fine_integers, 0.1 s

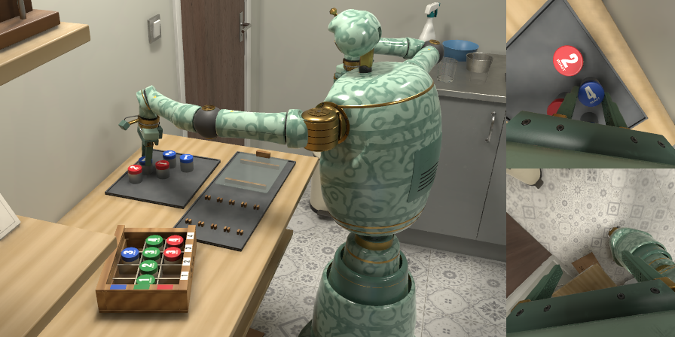R 341 -353 990, 0 0 -100, -100 8 0, 110. L 673 363 907, 7 11 -99, 87 -49 0, 43. Base. Camera -695 1464 1820, 56 -68 -48, -77 -64 1
34115,-35345,98973,-21322,23049,-17,11000,67309,36294,90662,-26528,-15591,-1714,4268,0,0,0

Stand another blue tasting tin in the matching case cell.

34090,-35313,99012,-21321,23047,-23,11000,67287,36340,93065,-26523,-15585,-1680,3276,0,2,0
